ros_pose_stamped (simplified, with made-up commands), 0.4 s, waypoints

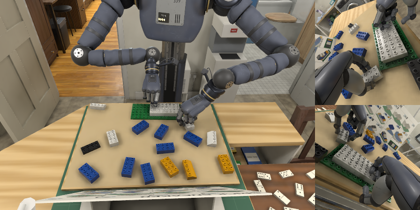R 346 -14 27, 19 5 -98, 96 19 20, 19, tips 16 23 107, 18 71 102, 6 44 73, -10 40 65, -21 38 58. L 430 137 35, 1 0 -100, -46 89 0, 25, tips 15 -26 124, 23 -67 125, 7 -66 125, -10 -40 60, -21 -40 55. Base. Camera 1032 124 618, -75 -14 -65, -20 98 2
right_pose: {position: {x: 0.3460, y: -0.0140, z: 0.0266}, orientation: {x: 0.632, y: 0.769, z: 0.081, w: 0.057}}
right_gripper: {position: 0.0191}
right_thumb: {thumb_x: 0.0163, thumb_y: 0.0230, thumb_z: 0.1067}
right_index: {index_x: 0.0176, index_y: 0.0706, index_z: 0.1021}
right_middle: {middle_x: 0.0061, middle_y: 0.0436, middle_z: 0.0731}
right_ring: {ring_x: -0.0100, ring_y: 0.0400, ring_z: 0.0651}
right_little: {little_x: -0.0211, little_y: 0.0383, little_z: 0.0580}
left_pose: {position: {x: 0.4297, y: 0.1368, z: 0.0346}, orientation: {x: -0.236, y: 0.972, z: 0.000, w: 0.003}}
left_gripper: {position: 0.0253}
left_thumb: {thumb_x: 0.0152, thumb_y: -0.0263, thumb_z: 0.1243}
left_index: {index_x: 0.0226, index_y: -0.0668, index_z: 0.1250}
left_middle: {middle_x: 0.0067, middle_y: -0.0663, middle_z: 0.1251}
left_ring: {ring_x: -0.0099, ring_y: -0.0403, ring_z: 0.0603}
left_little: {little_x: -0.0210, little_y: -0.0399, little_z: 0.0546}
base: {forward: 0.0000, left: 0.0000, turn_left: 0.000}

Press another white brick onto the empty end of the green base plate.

right_pose: {position: {x: 0.3435, y: -0.0148, z: 0.0400}, orientation: {x: 0.631, y: 0.772, z: 0.059, w: 0.049}}
right_gripper: {position: 0.0193}
right_thumb: {thumb_x: 0.0160, thumb_y: 0.0231, thumb_z: 0.1068}
right_index: {index_x: 0.0165, index_y: 0.0707, index_z: 0.1106}
right_middle: {middle_x: 0.0061, middle_y: 0.0437, middle_z: 0.0733}
right_ring: {ring_x: -0.0101, ring_y: 0.0401, ring_z: 0.0653}
right_little: {little_x: -0.0208, little_y: 0.0386, little_z: 0.0585}
left_pose: {position: {x: 0.4316, y: 0.1374, z: 0.0333}, orientation: {x: -0.236, y: 0.972, z: -0.001, w: 0.000}}
left_gripper: {position: 0.0105}
left_thumb: {thumb_x: 0.0192, thumb_y: -0.0635, thumb_z: 0.1082}
left_index: {index_x: 0.0211, index_y: -0.0487, index_z: 0.1188}
left_middle: {middle_x: 0.0055, middle_y: -0.0473, middle_z: 0.1164}
left_ring: {ring_x: -0.0099, ring_y: -0.0407, ring_z: 0.0577}
left_little: {little_x: -0.0211, little_y: -0.0408, little_z: 0.0523}
